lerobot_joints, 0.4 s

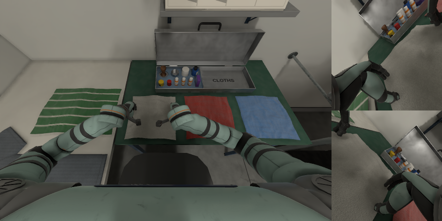R joints 35 21 -54 125 50 -134 115, 377 -37 32, 0 0 -100, 100 0 0, 46, tips 12 10 104, 18 68 105, 3 69 105. L joints 23 44 -40 136 49 -113 98, 381 165 32, 0 0 -100, -100 0 0, 45, tips 13 -10 105, 18 -68 106, 4 -68 106. Torso joints 236. Base. Head 0 54. Camera 131 1 542, 47 0 -88, 0 -100 0
{"right_j1.pos": 34.6, "right_j2.pos": 21.3, "right_j3.pos": -54.4, "right_j4.pos": 125.3, "right_j5.pos": 49.6, "right_j6.pos": -133.6, "right_j7.pos": 115.2, "right_grip.pos": 57, "right_thumb_x.pos": 12.4, "right_thumb_y.pos": 9.7, "right_thumb_z.pos": 104.2, "right_index_x.pos": 18.1, "right_index_y.pos": 68.5, "right_index_z.pos": 105.3, "right_middle_x.pos": 3.0, "right_middle_y.pos": 68.6, "right_middle_z.pos": 105.3, "left_j1.pos": 22.7, "left_j2.pos": 43.6, "left_j3.pos": -40.2, "left_j4.pos": 136.2, "left_j5.pos": 48.7, "left_j6.pos": -113.1, "left_j7.pos": 98.0, "left_grip.pos": 56, "left_thumb_x.pos": 12.6, "left_thumb_y.pos": -10.2, "left_thumb_z.pos": 104.7, "left_index_x.pos": 17.6, "left_index_y.pos": -68.1, "left_index_z.pos": 105.6, "left_middle_x.pos": 3.5, "left_middle_y.pos": -68.5, "left_middle_z.pos": 105.6, "t1.pos": 236.4, "forward.pos": 0.0, "left.pos": 0.0, "turn_left.pos": 0.0, "pan.pos": 0.1, "tilt.pos": 54.4}

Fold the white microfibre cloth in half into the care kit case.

{"right_j1.pos": 34.7, "right_j2.pos": 21.4, "right_j3.pos": -54.9, "right_j4.pos": 124.8, "right_j5.pos": 48.8, "right_j6.pos": -132.5, "right_j7.pos": 115.0, "right_grip.pos": 57, "right_thumb_x.pos": 12.5, "right_thumb_y.pos": 10.2, "right_thumb_z.pos": 104.2, "right_index_x.pos": 18.0, "right_index_y.pos": 68.8, "right_index_z.pos": 105.3, "right_middle_x.pos": 3.0, "right_middle_y.pos": 69.2, "right_middle_z.pos": 105.3, "left_j1.pos": 22.2, "left_j2.pos": 43.9, "left_j3.pos": -40.6, "left_j4.pos": 135.7, "left_j5.pos": 47.3, "left_j6.pos": -111.4, "left_j7.pos": 97.2, "left_grip.pos": 56, "left_thumb_x.pos": 12.3, "left_thumb_y.pos": -10.2, "left_thumb_z.pos": 104.6, "left_index_x.pos": 17.6, "left_index_y.pos": -68.1, "left_index_z.pos": 105.6, "left_middle_x.pos": 3.6, "left_middle_y.pos": -68.6, "left_middle_z.pos": 105.6, "t1.pos": 236.4, "forward.pos": 0.0, "left.pos": 0.1, "turn_left.pos": 0.0, "pan.pos": 0.1, "tilt.pos": 54.4}
